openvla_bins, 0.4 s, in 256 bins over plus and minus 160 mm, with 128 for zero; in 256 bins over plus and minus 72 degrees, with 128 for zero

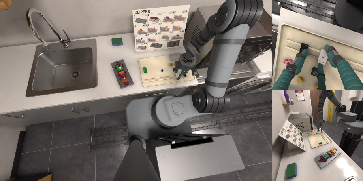R 342 -125 842, 12 34 93, -36 89 -28, 54. Base. Camera 766, 0 -36 -93

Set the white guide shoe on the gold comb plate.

128 128 128 128 128 128 78 128 128 128
